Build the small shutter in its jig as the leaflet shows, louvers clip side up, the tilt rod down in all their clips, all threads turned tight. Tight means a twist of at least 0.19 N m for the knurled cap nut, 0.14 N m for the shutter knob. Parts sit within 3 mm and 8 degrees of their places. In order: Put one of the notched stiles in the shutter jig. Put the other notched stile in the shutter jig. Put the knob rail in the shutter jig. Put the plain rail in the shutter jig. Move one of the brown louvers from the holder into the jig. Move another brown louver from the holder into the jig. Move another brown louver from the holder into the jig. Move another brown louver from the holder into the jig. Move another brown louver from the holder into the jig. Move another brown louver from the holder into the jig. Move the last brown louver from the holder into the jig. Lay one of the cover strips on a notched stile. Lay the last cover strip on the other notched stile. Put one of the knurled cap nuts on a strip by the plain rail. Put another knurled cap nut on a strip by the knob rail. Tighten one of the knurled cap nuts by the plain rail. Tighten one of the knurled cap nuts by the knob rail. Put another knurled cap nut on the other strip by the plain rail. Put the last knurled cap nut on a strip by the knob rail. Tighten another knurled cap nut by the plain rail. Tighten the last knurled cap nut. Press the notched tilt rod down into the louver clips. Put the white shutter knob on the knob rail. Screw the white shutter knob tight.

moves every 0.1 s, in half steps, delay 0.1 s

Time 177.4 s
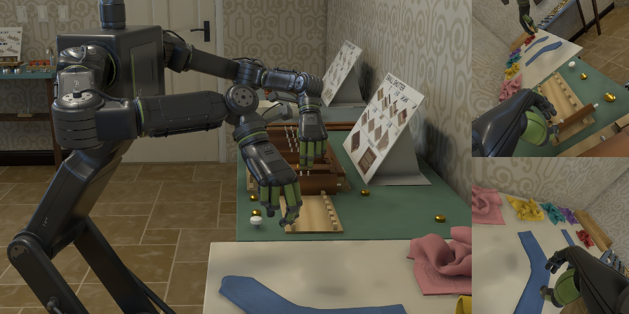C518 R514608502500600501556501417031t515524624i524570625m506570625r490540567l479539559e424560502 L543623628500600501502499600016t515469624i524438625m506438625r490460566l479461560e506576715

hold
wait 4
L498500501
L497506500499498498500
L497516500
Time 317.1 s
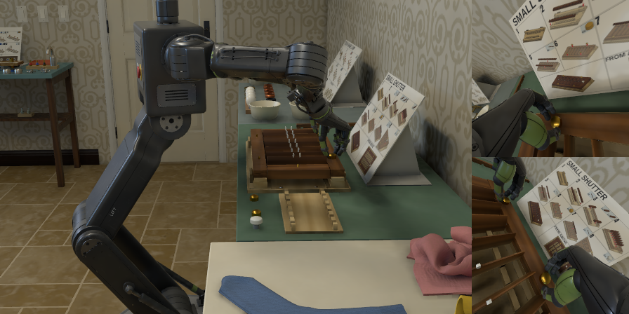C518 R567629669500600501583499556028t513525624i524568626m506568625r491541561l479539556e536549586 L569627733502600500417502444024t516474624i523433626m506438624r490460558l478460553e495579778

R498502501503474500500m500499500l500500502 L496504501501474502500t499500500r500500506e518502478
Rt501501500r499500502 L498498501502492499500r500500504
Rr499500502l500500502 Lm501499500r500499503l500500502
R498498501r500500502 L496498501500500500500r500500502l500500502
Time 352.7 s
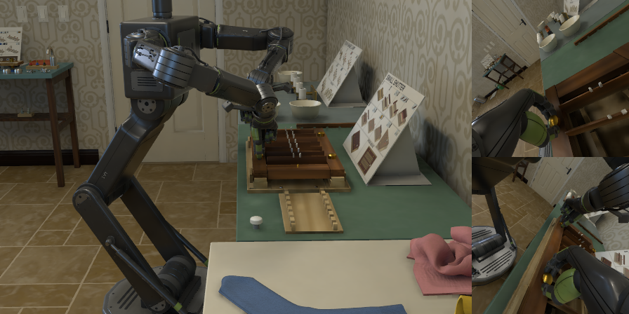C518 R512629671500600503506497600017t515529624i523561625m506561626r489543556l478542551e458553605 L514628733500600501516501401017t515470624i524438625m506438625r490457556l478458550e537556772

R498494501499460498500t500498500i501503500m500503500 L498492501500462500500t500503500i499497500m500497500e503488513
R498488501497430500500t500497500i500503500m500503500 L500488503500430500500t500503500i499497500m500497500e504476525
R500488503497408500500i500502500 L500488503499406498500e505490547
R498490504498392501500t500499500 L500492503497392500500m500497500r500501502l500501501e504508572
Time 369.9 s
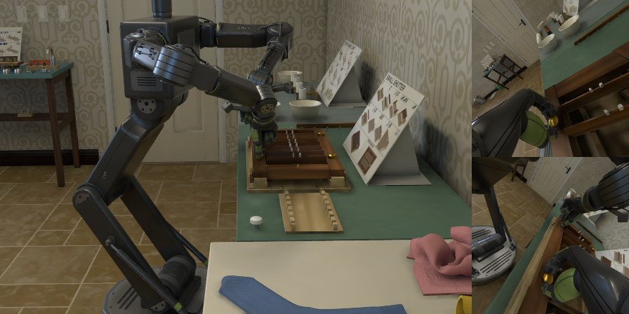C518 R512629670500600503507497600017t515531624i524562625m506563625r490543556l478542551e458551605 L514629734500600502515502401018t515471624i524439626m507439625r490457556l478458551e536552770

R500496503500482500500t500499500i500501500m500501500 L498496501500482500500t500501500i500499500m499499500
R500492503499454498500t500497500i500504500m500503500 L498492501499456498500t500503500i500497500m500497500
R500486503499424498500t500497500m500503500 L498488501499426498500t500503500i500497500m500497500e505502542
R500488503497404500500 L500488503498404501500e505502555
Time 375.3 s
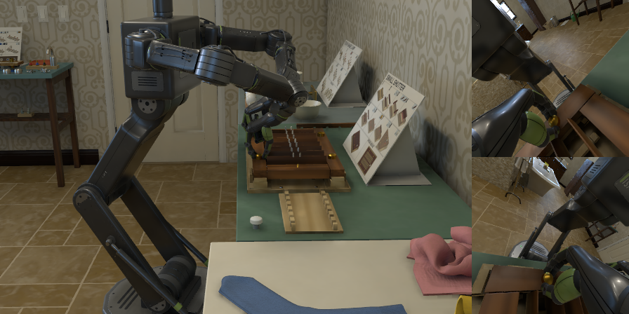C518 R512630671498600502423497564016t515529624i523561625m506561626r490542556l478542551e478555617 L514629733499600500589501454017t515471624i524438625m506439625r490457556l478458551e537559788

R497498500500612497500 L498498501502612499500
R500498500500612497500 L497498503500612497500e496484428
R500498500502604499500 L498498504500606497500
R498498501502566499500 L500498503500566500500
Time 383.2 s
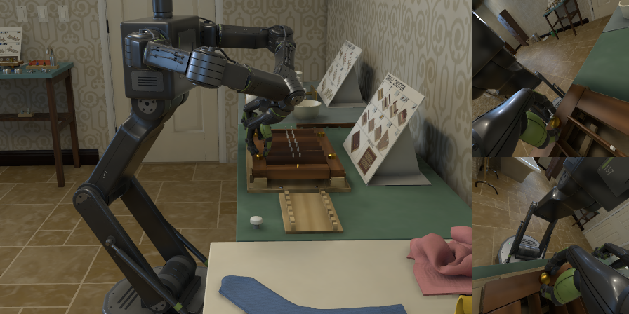C518 R513627671499600503413498550026t516526624i524568626m506567625r490541560l478540554e481555619 L515627734500600501596501471028t514475625i524432626m507433625r490459559l478459553e537557792

R497498500497384500500m500501500 L497498503497386500500i500501499m500499500r500500503l501503504
R497498500497386500500r500500502l500500503 L498498501499386498500r500500502l501502503
R497498500497386500500r500500502 L498500501499386498500r500500502e467494596
R497500500497394500500r500500502l500500502 L498500501497394500500r500500502
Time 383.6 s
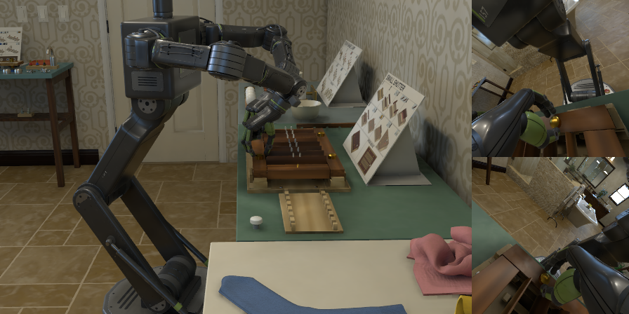C518 R513627671499600502403499476026t515526624i524568626m506568625r490540564l478539558e489553628 L515627734500600501589500545027t515474625i524433625m507432625r490459563l479462557e533557809

R497502500497408500500e524462537 L497500500497410500500r500500502l500499501e470478562
R499502498497416500500l501500501 L497502500499418498500r500500502
R500502497500426500500 L499502498499426498500l500499501
R497506497500436500500e501496502 L496504498498434501500e483504529
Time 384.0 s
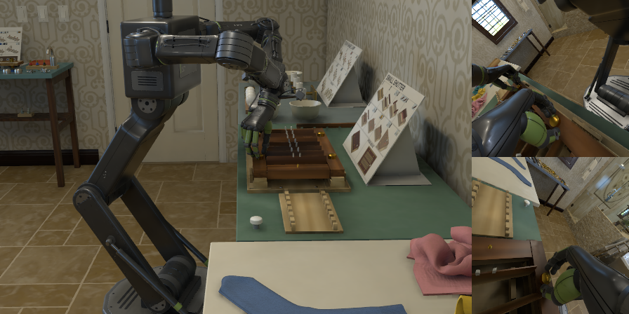C518 R512628671499600500441499419026t515526624i524568626m506568625r490540566l479539559e494546635 L515628734500600500541500591027t515474625i524433625m507432625r490459565l479461559e527552823

R496508498499438498500e503484507 L493506498498438501500l500500501e477540532
R497506500500446500500 L496504498499446498500r500501500e474560531
R498500501500470500500 L500502500499468498500
hold
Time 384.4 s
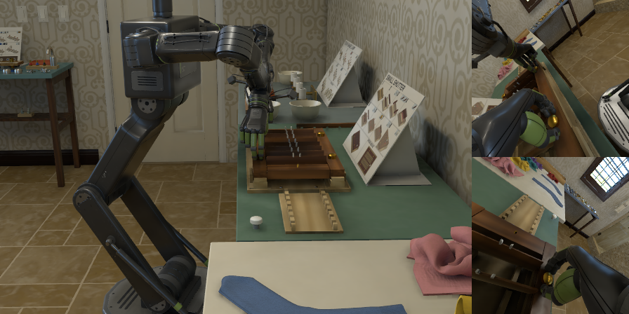C518 R512630671499600500479500402026t515526624i524568626m506568625r490540566l479539560e495543637 L514629734500600498500502600027t515474625i524433625m507432625r490460566l479461560e522558830

hold
hold
hold
R497500500
R497500497
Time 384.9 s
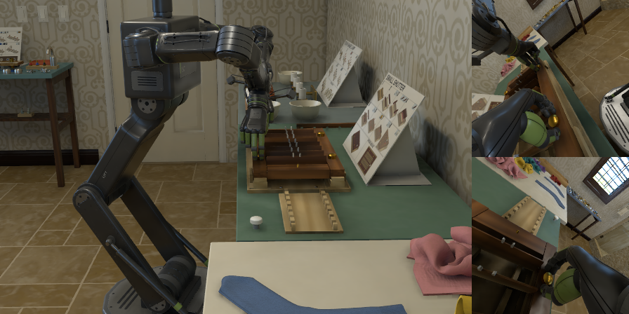C518 R512630671500600500480500402026t515526624i524568626m506568625r490540566l479539560e495543637 L515629734500600498498502600027t515474625i524433625m507432625r490460566l479461560e521560831

R496500495 Lt500500499
hold
hold
hold
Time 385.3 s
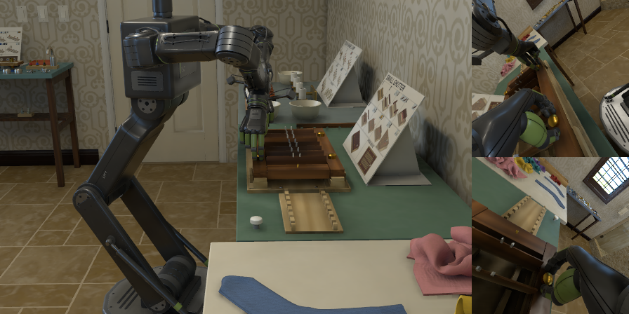C518 R512630671500600500480500402026t515526624i524568626m506568625r490540566l479539560e495543636 L515629734500600498498502600027t515474624i524433625m507432625r490460566l479461560e521560831

Rt500505500i500494500m500495500 Lt500497500i500504500m500504500
hold
Rt500501500i500494500m500495500 Li500504500m500504500
Rt500499500i500494500m500495500 Lt500497500i500499500m500505500
Rt500503499i500498499m500500499 Lm500499500
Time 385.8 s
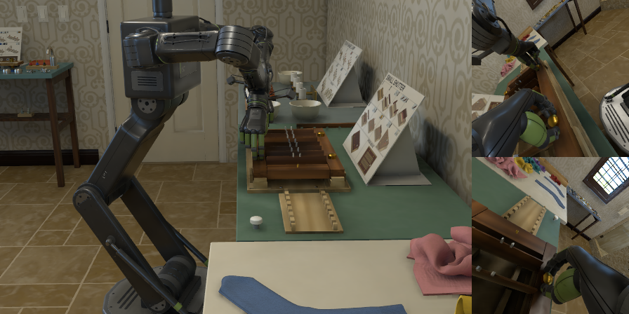C518 R512630671500600500480500402020t515527625i524562626m506563625r490540566l479539560e495543636 L515629734501600498498502600022t515472624i524435625m507436625r490460566l479461560e521560831

Rt501511498i499497499m500498499r500500499l500500499 L497498500t500500501m500499500
Rt502518496i499495498m500496498r500500497l500500497 Lt500496499i499504499m500503498l500500499
Rt502520494i498492497m500493497 Lt501490498i499507499m499507498r500500498l500500498
Ri498491497r500500497l501500497 Lt501485495i499509498m499509497r500500497l501500497
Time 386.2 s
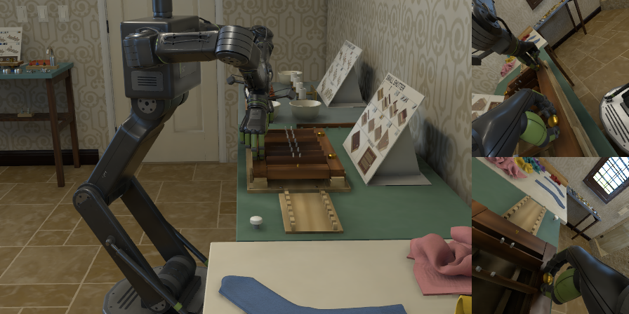C518 R512630671500600500480500402018t515529625i524562626m506563625r490540565l479539558e495543636 L515629734500600498498502600021t515471624i524435625m507436625r490460566l479461560e521560831

Ri498490497m500491497r500500497 Lt501489497i499507499m499507498r500500497
R496498498500508500500l501501498 L497498500500508500500t501491497i499505498m500505498r500500497l501499497
R497498500500532500500r500500497l500500498 L496498498502532499500r500500497e516472482
R497498500500556500500t501515496i499493498m500494498l500500498 L497498497502554499500r500500497l500500498
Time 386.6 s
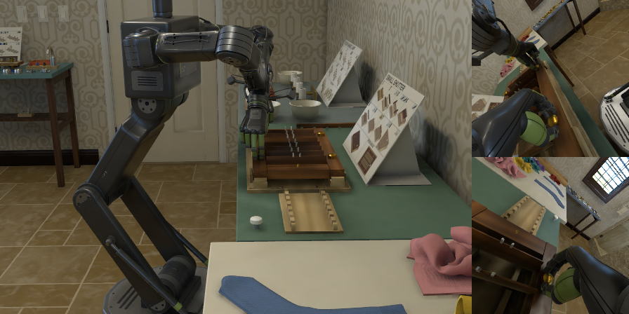C518 R512630671500600500478500402017t515529624i524561626m506562625r490540561l479540555e495544636 L515629734500600498501502600018t515469624i524436625m506437625r490460562l479461556e521559831

R499498498500564500500t501513497r500501497l500500498 L497496497500564500500i499505499r500500497l500500498
R499498498500566500500l500501498 L497496497500568500500e524486463
R497498500500572500500t502515496r500501498 L497496497500572500500t499491498r500499498l500499498
R497498500502574499500t504516496m499493497r500501498l500501499 L496496498500574500500
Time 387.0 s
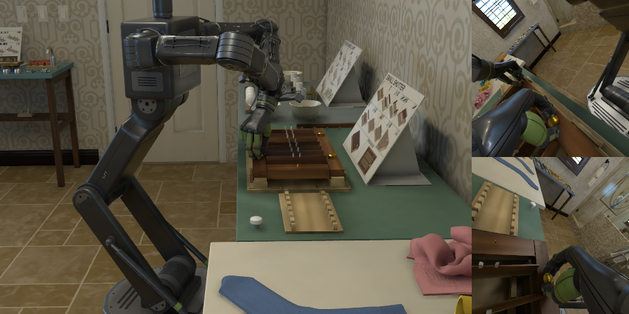C518 R512630671499600500437499422017t513529625i524560626m507562625r490541558l479540552e495547636 L515629734500600499545501589018t516470624i524436625m506438625r490460559l479460553e526553824

R497498500502584499500l500501499 L496496498500586500500t499490497i499506498r500499498l500499498e528516439
R498498501502600499500t504517495i498492497r499501499 L496498498500602500500t499489497r499499499
R497498500502610499500m500492497r499502499e469512461 L496498498501612502500t499490497l500499499e534508401
R497498500502612499500t503518494i498490496m500491496 L496496498501612502500t499488497r499498499
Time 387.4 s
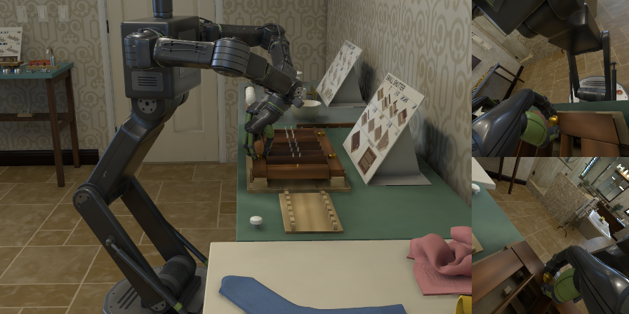C518 R512630671498600500401498488017t515530624i524561626m506562625r490542556l478542551e489552628 L515629734500600499594501534018t516470624i523437625m506438625r490459557l478459551e534557805

R497498500502614499500 L494496499500614500500t499487496i499506498m500506498e520500394
R498498501502612499500i498490497 L496496501500614500500t499486495i499507498
R498498501502610499500t503517495 L498496501500612497500t499485495e506488403
R498498501502612499500 L497496503500614497500t499484495i499508498m500507497
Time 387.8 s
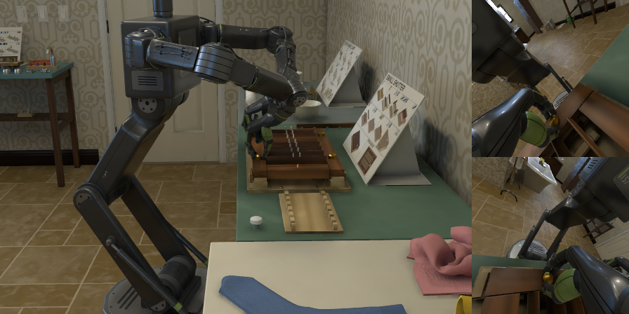C518 R512630671499600501427498568016t515530624i525562626m506562625r490543556l478542551e475553615 L514629733499600500587501450018t516470624i523437625m506439625r490457556l478458551e537556784

R498498501500610500500e419490447 L497496503502612499500e496486421
R500498500500610500500 L498496501502612499500
R498498501502578499500 L500496503499580498500
R500498503502532499500 L500496503499534498500
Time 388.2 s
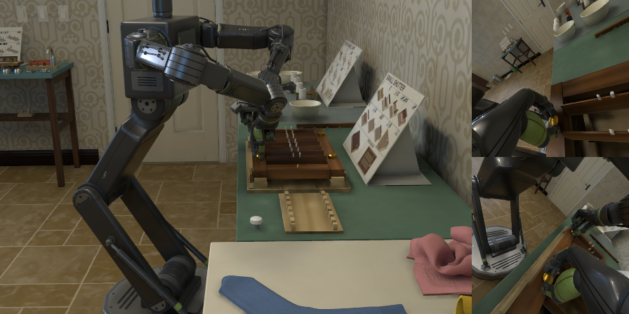C518 R512630670499600502499498600016t515530624i525561626m506562625r490543556l478542551e460551605 L514629733500600501523502403017t516470624i524437625m506439625r490457556l478458551e537554771

hold
R500498503 Lt498485496
hold
Rt504516495i498491497m500492497 Lt498486496i499507498m500506498
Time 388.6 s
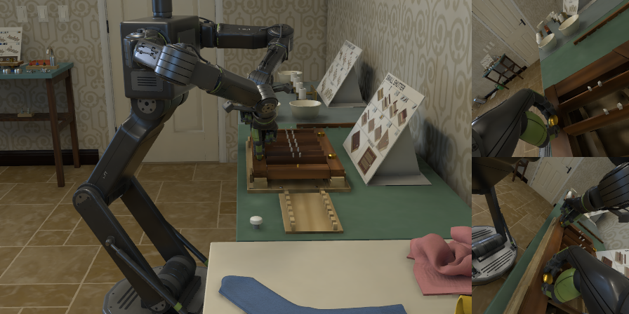C518 R512629671499600502506498600016t515530624i525561626m506562625r490543556l478542551e459551605 L514629733500600501515501401017t515470624i524437625m506439625r490457556l478458551e536554771

R500498503502496499500t502507499i499496499m500496499 L498496501500496500500t500494498i500503499m500503499
R500496503500490500500t500499500i500501500m500501500 L498496501500488500500t501500500i500499500m500499500e500496500
R498492501499464498500t499498500i500503500m500503500 L500492503500464500500t501503500i500497500m500498500
R498488501499434498500t499496500i500504500m500504500 L500486503499434498500t500503500i499497500m500497500
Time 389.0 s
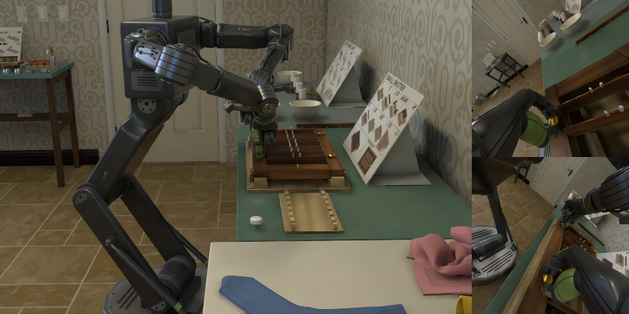C518 R512629671500600503503497600019t515529625i525562626m506563626r490543556l478542551e460551605 L514629733500600502520501402019t515471624i524436625m506437626r490457556l478458551e536554771

R500488503498410501500i500503500m500503500 L500488503499410498500e505506555
R498490504498394501500t500498500i500504500r500499501l500500501 L500492503500394500500i500499500m500497500r500501502l500501501e504506569
R498494504498386501500r500498504l500499504 L500496503498388501500i500499500r500501504l500501504e500508577
R498496504498386501500i499501500r500499503l500499503 L498498501498386501500l500501503
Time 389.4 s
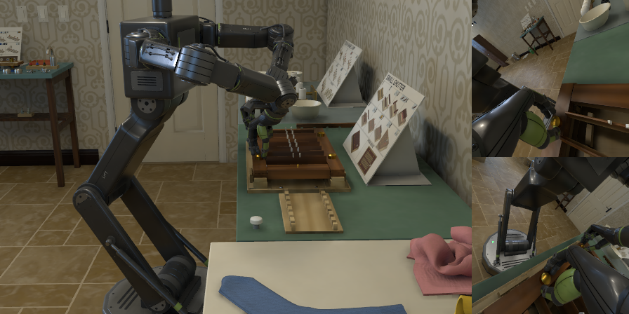C518 R512628671499600502434498575027t514525625i525567626m506567626r490543556l478542552e477552616 L514627733500600501581501442025t515473624i523433625m506434626r490458557l478459552e537555786

R497498503497384500500t501501500r500499506l501498505 L497498503499386498500r500501506l501501505e489504598
R497500500497384500500l500500503e559492560 L497500503499386498500l500500503
R497498500497386500500r500500504l500500503 L498498501497386500500r500501505l500500503
R497496500497386500500r500500502l501500502 L498496501497386500500r500500502
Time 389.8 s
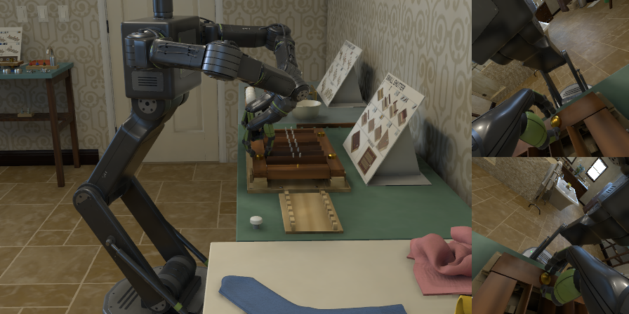C518 R512628671499600502400498508026t515526625i524568626m506567626r490541562l478540557e487551626 L514627733500600501599500514026t515474624i523433625m506433626r490459563l478460557e535555802

R497498500497396500500r500500502l501500501 L498500501498396501500r500500502l501500501e467488583
R499500498497410500500l501500501 L498502501500410500500l501500501
R499502498497418500500l500499501 L500502500500420497500e480468542
R499504498500428500500r500499501 L497502500499430498500l500501501
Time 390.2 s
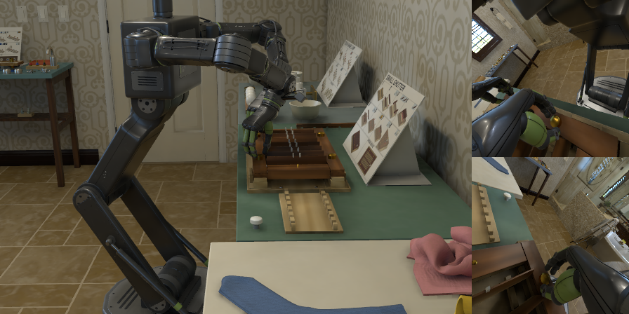C518 R512628671499600500424499435026t515526625i524568626m506567626r490541565l479540558e493548634 L515627734499600500560501580026t515474624i523433625m506433626r490460566l478460558e528553821

R499506498500438500500 L494504499497438500500e486498527
R497508500500442500500e501496502 L494506499498440501500e479536532
R497506500500446500500e502484506 L496504498500444500500e477560532
R497502500499464498500 L499502498499462498500
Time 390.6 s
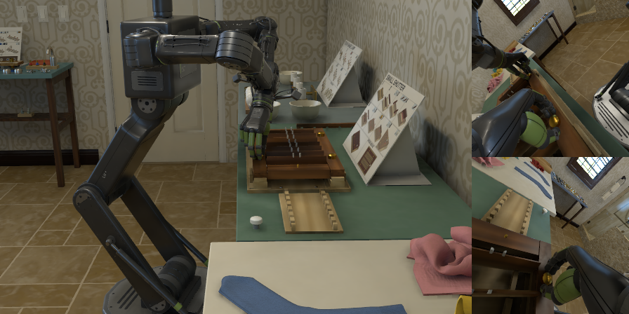C518 R512630671499600500470500405026t515526625i524568626m506567626r490540566l478539559e495545636 L514628734500600499510501600026t515474624i523433625m506433626r490460566l478461559e523556829

hold
hold
hold
hold
